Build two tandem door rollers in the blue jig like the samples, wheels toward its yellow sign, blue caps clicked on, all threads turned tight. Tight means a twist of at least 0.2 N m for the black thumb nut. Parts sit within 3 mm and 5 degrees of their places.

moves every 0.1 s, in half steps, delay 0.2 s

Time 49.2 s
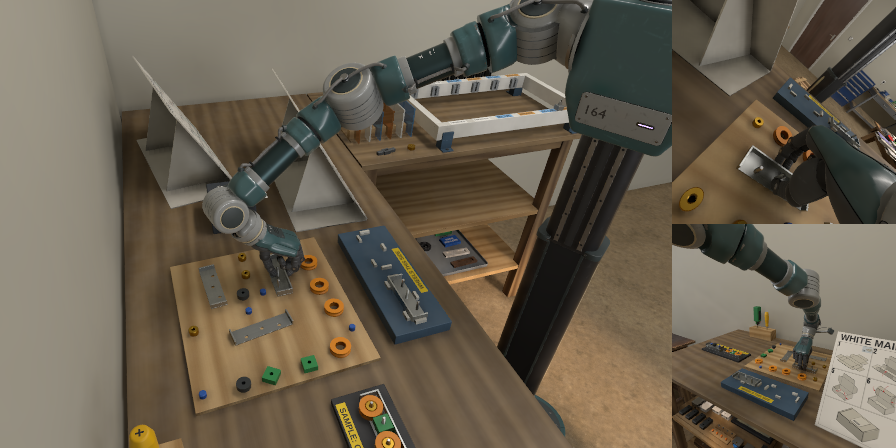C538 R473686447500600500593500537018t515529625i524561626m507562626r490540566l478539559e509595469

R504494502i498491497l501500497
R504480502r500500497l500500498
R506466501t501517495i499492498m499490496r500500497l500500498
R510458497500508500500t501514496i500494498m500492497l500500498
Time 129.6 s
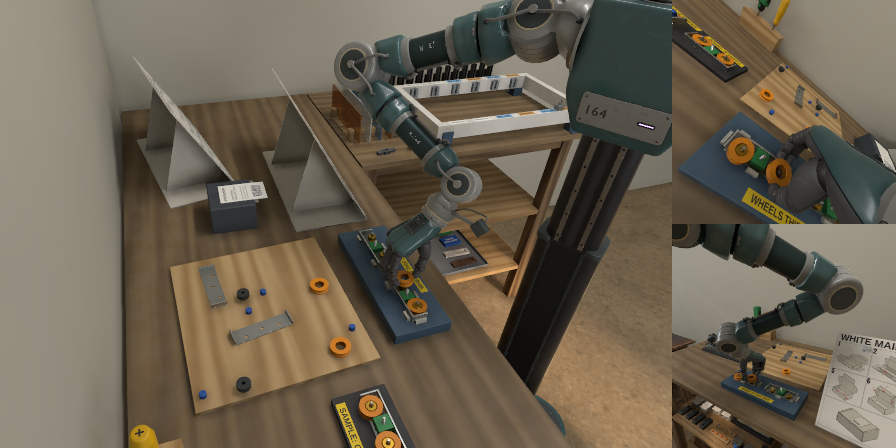C538 R538679435500600500407500464033t515522624i524570626m506570625r490543556l478542551e514592500

hold
hold
Rt501509499i500494499m500496499
Rt500503500i500498500m500499500
Rt500499500i500501500m500501500
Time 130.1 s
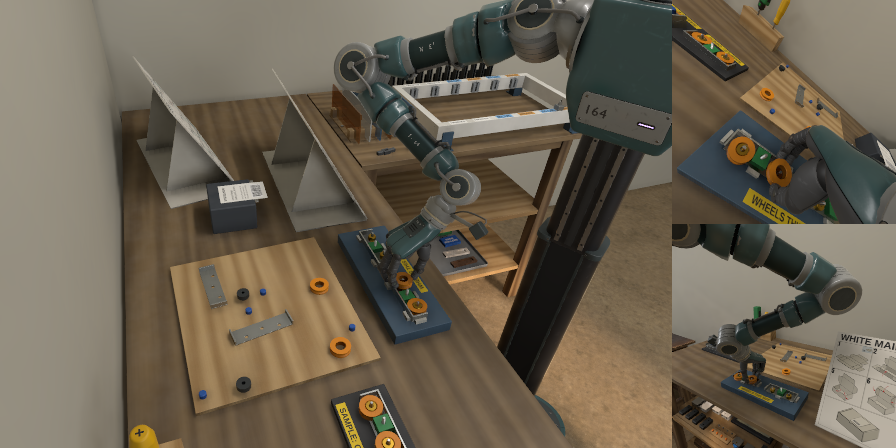C538 R538679435500600500407500464033t515522624i524570625m506570625r490543556l478542551e514592500

Rt500499500i500502500m500502500
Rt500499500i500503500m500502500
Rt500498500i500503500m500503500
Rt500495500i500507500m500506500r500499501l500499501
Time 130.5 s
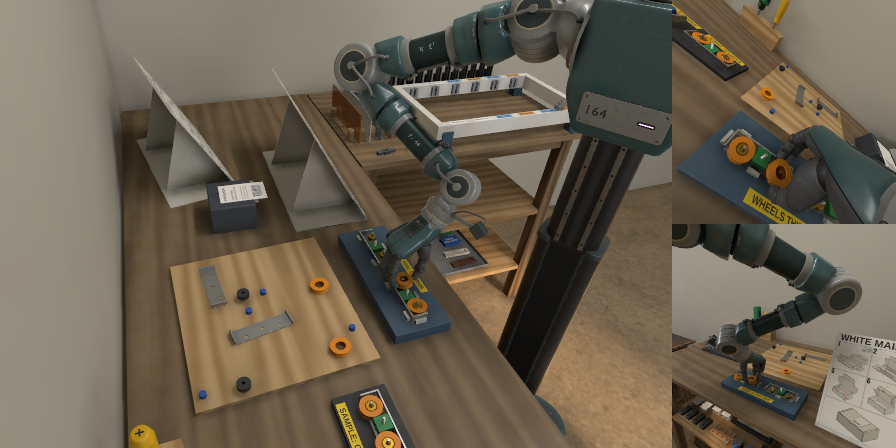C538 R538679435500600500407500464036t514520625i524571625m506572625r490543556l478542551e514592500

Rt501496500m500506500r500500503l500500503
Rt501498500m500506500r500499504l500499504
Ri500501500m500501500r500497505l501498506
R502496500r500498506
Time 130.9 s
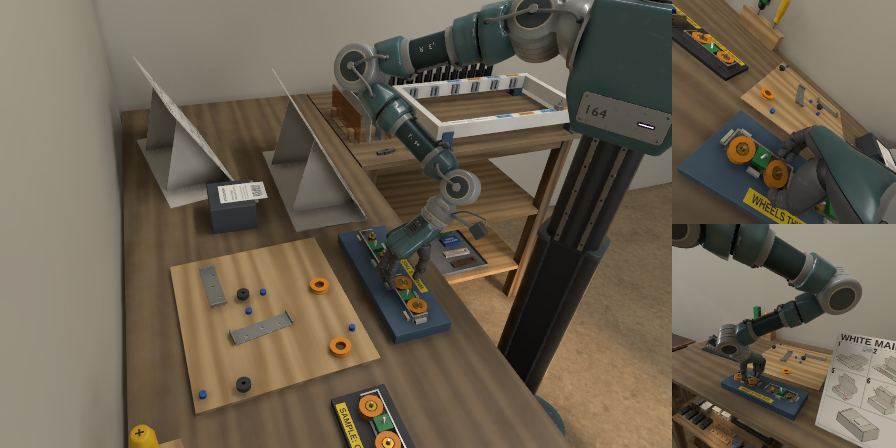C538 R538679435500600500407500464046t515516625i524577626m506577625r490542558l478542553e514593500

R502484500l500499502
R500472500r500501503l500500502
R484464501r500500502
R460464502
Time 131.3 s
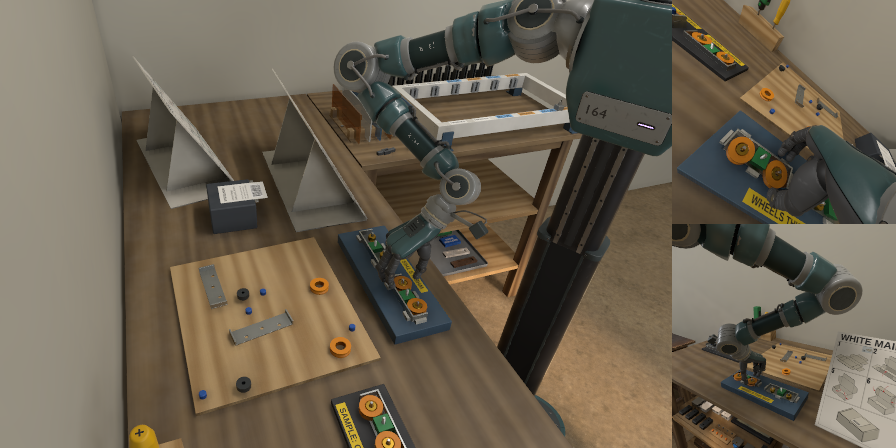C538 R538678435500600500407500464046t515516625i524578626m506578625r490540564l478540558e514591500

R429476504
R407488506l501499501
R393496506
R387498506
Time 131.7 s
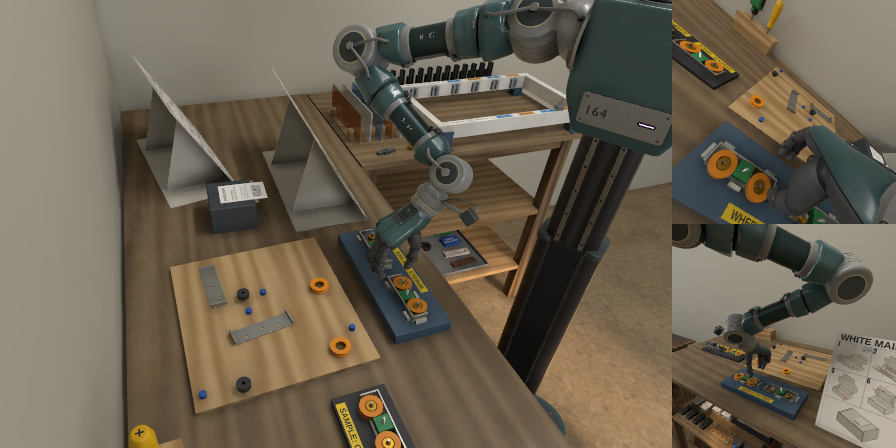C538 R527672435500600500407500464046t515516625i524578626m506577625r490540566l478540559e514581507

R393502504
R405508505
R425516503
R445524505
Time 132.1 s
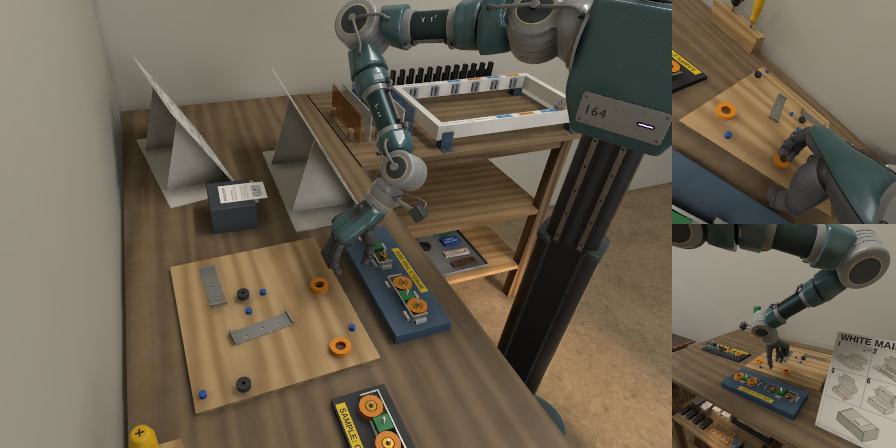C538 R505672436500600500407500464046t515516625i524578626m506577625r490540566l479539560e514574511

R472526501
R490522501
R500512500
hold
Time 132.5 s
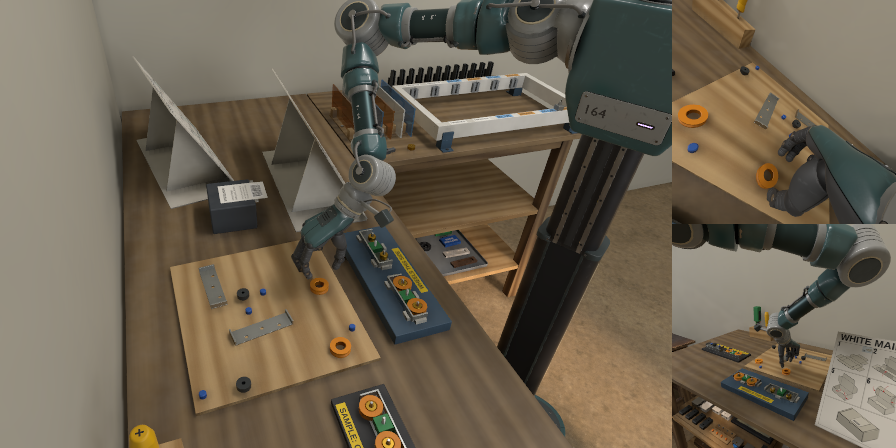C538 R494678437500600500407500464046t515516625i524578626m506577625r490540566l479539560e514576510

hold
hold
hold
R502514500
R502530500e493512483
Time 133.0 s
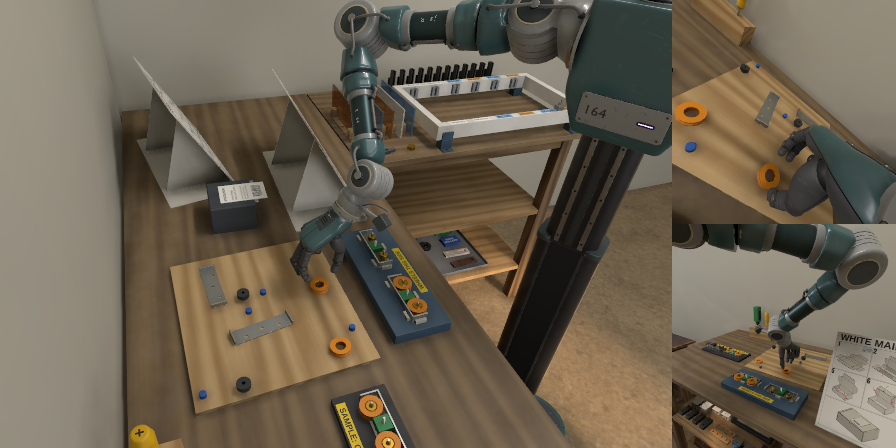C538 R494678437500600500407500464046t515516625i524578626m506577625r490540566l479539560e514576510

R502536500
R502532498
R504524500
R504516500
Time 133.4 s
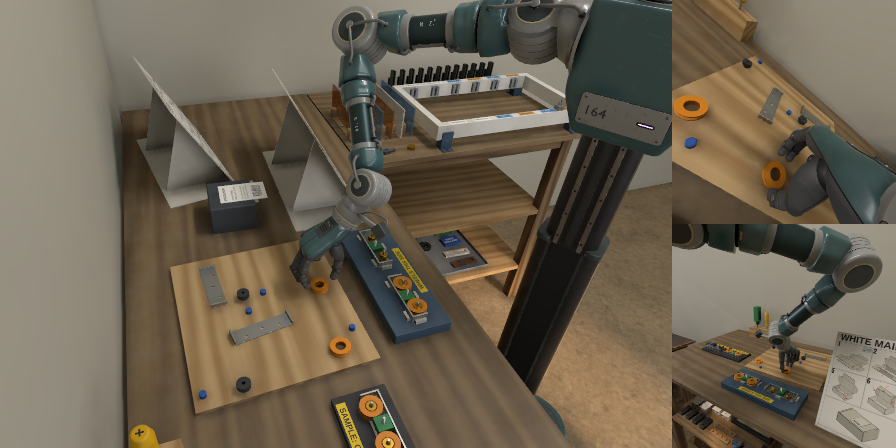C538 R494685437500600500407500464046t515516625i524578626m506577625r490540566l479539560e513579506

hold
hold
hold
Rt500505500i500495500m500495500
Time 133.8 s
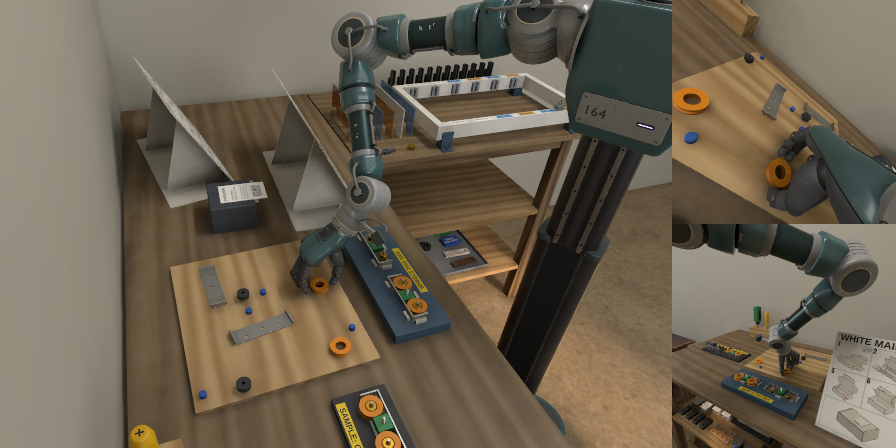C538 R494687437500600500407500464046t515516625i524578626m506577625r490540566l479539560e513580506

R504500500
Rt500505500i500495500m501495500
Rt500505500i500494500m501495500
Rt500504500i500495500m500495500
Rt499500500i500494500m500499500
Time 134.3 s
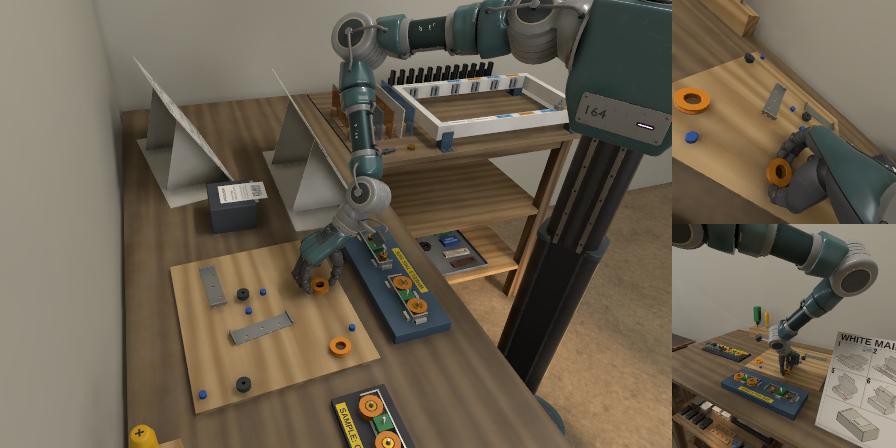C538 R494687437500600500407500464036t515521625i524572626m507572625r490540566l479539560e513581506

Rt500504499i500499499m500499499
Rt501510498i499498499m500497499r500500498l500501498
Rt502515497i499497499m500495498r500500497l500500497
Rt501513497i499495499l501500497
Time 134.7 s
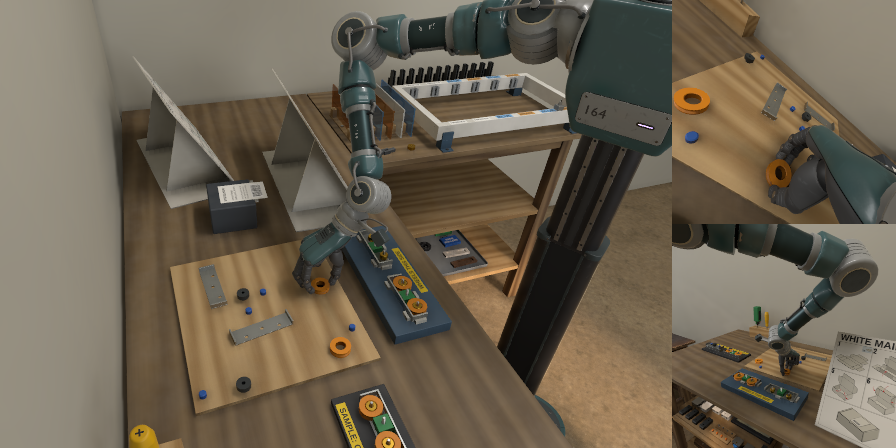C538 R494687437500600500407500464033t515522624i524570625m507571625r490540565l479539559e513581506

R502492500i499493499m500493498r500500497l501500497
R504478500r500500497
R510458505l500500498
R519444512r500500497l500500498
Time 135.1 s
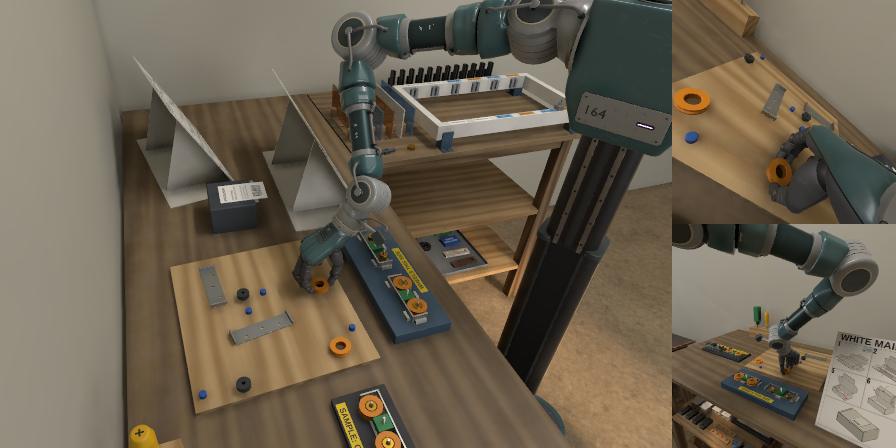C538 R494684437500600500407500464032t515523624i524570626m507571625r490540561l479539555e513580506

R538438522
R563442534r500501497l500501498
R586458546
R601478555
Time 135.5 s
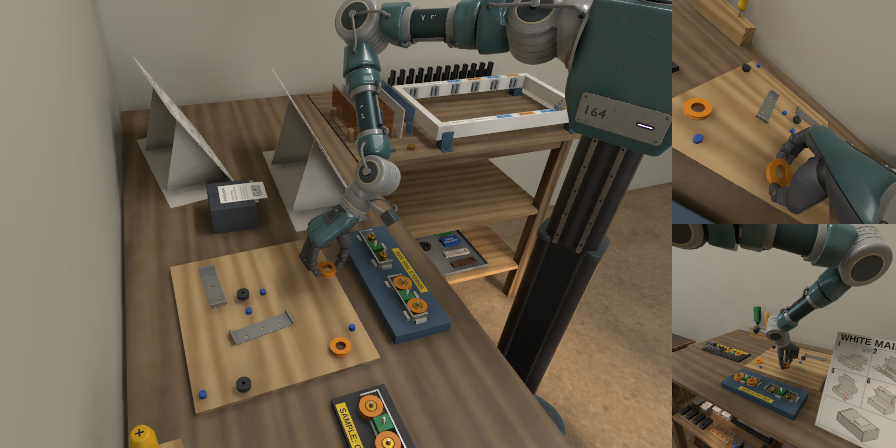C538 R501674441499600500407500464032t515523624i524570626m507571625r491540559l479540553e515572514

R603492558r499501499l500501498
R596498553
R580506543
R563516534r500501499l500501499
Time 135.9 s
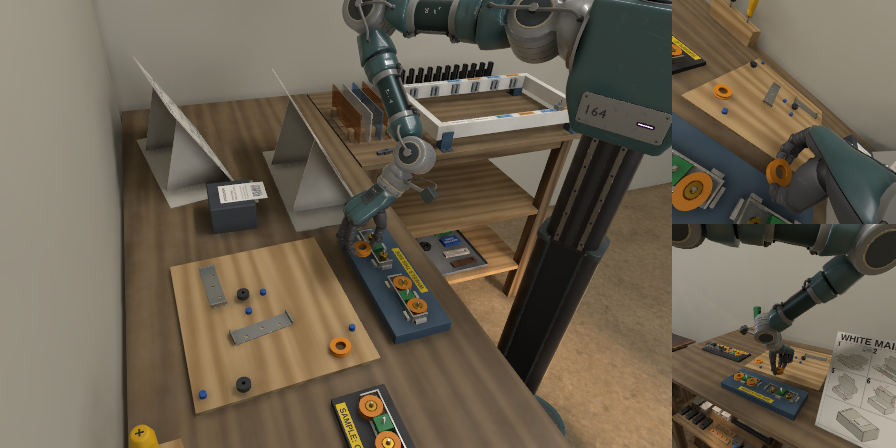C538 R521671453499600500407499464032t515523624i524570626m507570625r490541557l479541551e519569519

R542522522
R521524510
R508518503
hold
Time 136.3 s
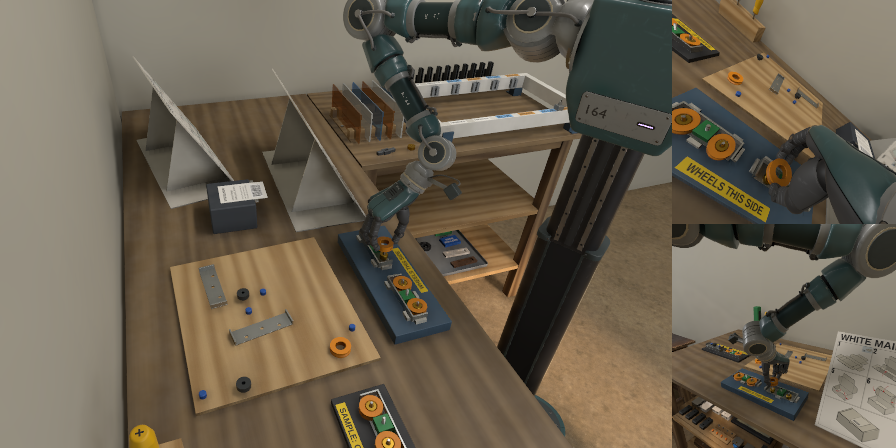C538 R530675458500600500407500464032t515523624i524570626m507570625r490542556l478542551e519572518

R502502500
hold
hold
R502504498
R502510498
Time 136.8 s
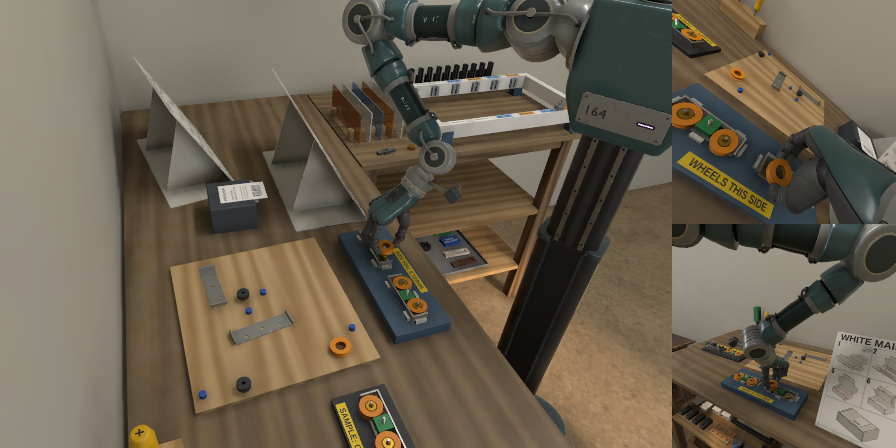C538 R530676458500600500407500464032t515523624i524570626m507570625r490542556l478542551e518573518

R502512498
R502512498
R502510500
R502508500
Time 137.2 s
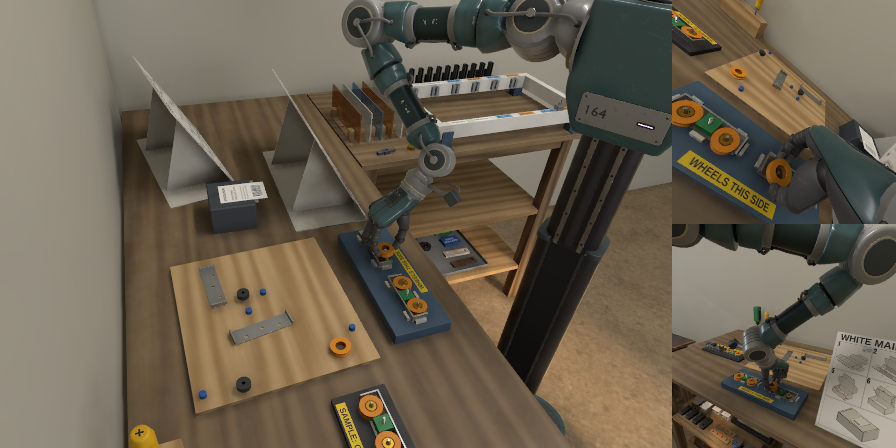C538 R530678458500600500407500464032t515523624i524570626m507570625r490542556l478542551e518575517

hold
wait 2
Rt500506499i500497499m500497499
Rt500499500i500499500m500499500
Ri500501500m500501500
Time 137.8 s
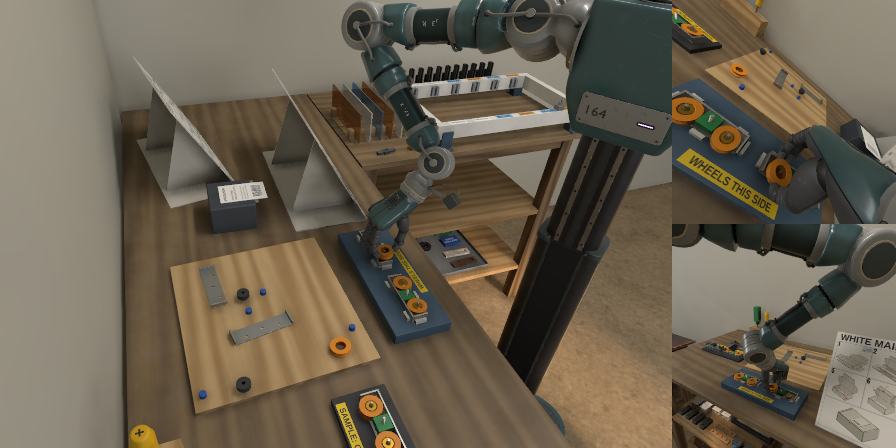C538 R530679458500600500407500464032t515523624i524569626m507570625r490542556l478542551e518576516

Rt500499500i500502500m500502500
Rt500499500i500503500m500503500
Rt500498500i500504500m500503500
Rt500495500i500508500m500505500r500499504l500499503
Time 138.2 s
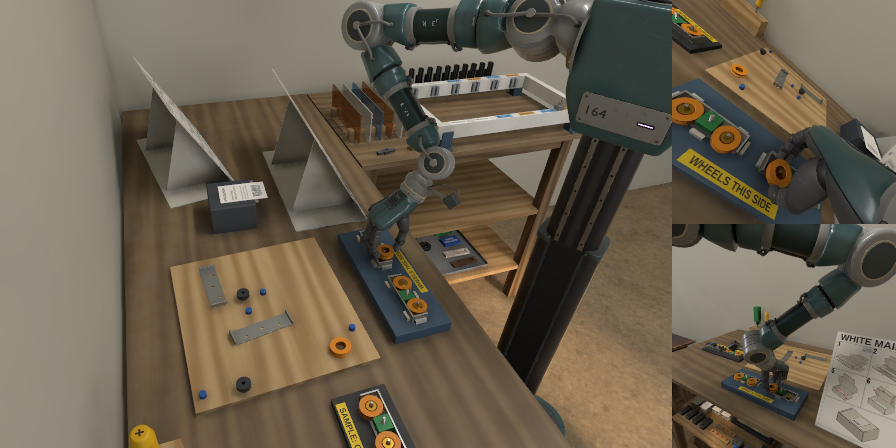C538 R530679458500600500407500464036t515520624i524571625m507572625r490542556l478542551e518576516

Rt500496500
Rt500498500i500504500r500497505l501498506
R502500498i499500500r500499505l500499503
R502492498i500499500r500500504
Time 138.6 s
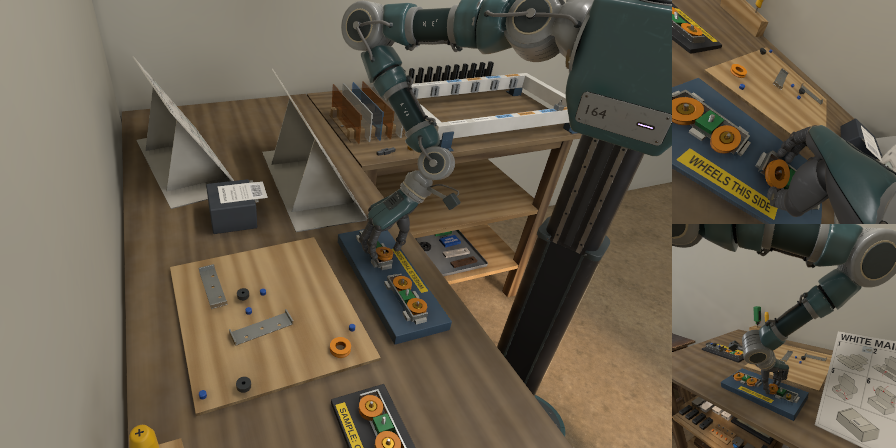C538 R530679458500600500407500464046t515516624i524578625m507577625r490541560l478541553e518576516

R502476498r500501503l500500502
R497464486r500500502
R487460463r500500502
R476470434l500500502
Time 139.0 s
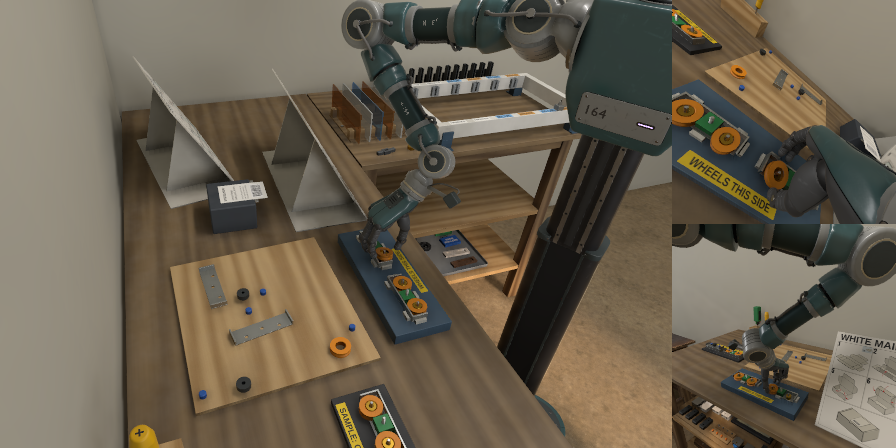C538 R530675457500600500407500464046t515516624i524578625m507577625r490540565l478540557e518573518

R462484404e478524460
R456496386e469538439
R451500377l501499501e468542427
R451500375e473542423
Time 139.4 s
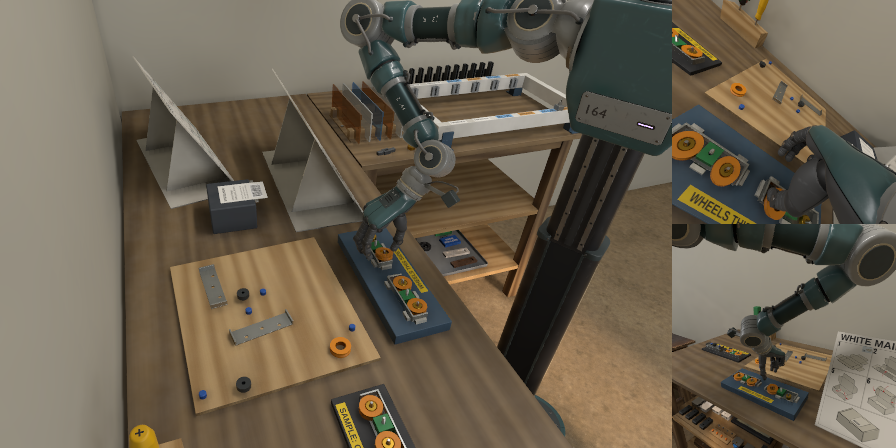C538 R523672439500600500407500464046t515516624i524578625m507577625r490540566l478540559e514578510

R453498375e475536417
R455500379e480532416
R458502388e485530418
R463510404e490526429
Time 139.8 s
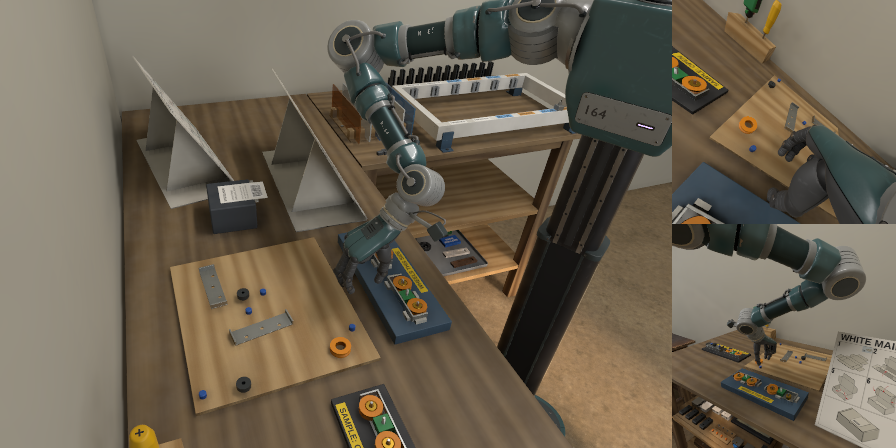C538 R513672417500600500407500464046t515516624i524578625m507577625r490540566l479539560e509586492

R471518425e495522439
R482524450
R494526473
R499520492
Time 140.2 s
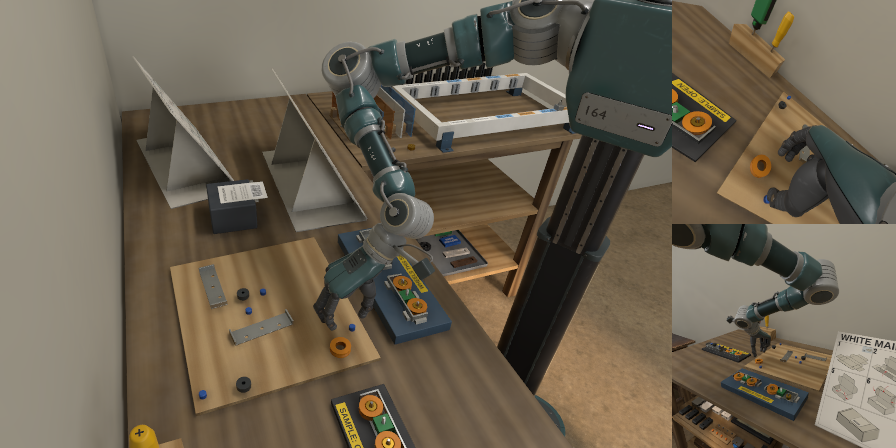C538 R506674398500600501407500465046t515517624i524578625m507577625r490540566l479539560e508591479

R500510500
hold
hold
hold
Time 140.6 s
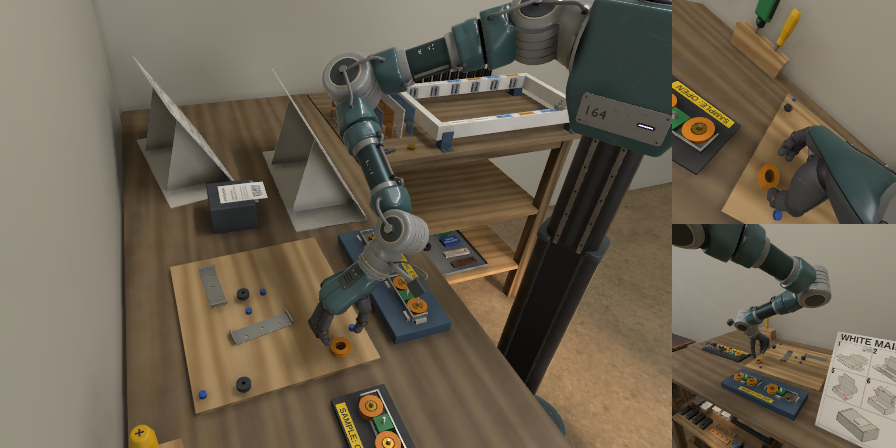C538 R505678396500600500407500464046t515517624i524578625m507577625r490540566l479539560e509593478

R504514500
R502528500
R502536500
R502532500
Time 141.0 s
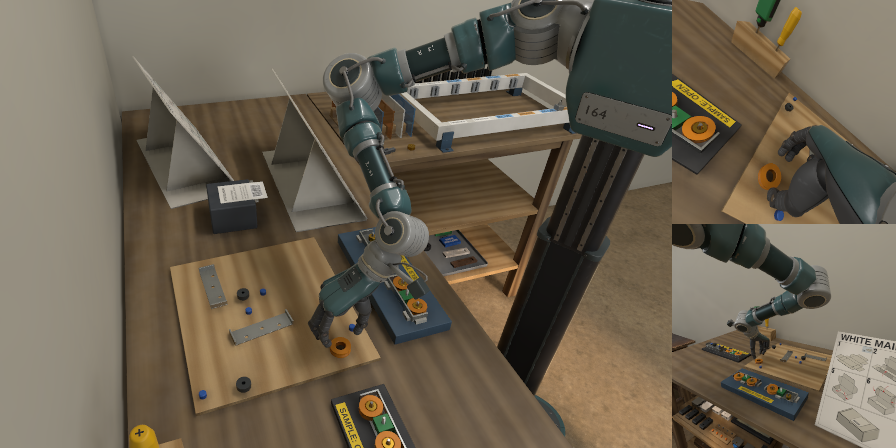C538 R505681396500600500407500464046t515517624i524578625m507577625r490540566l479539560e509594477

R504524500
R502514500
R502506500
hold
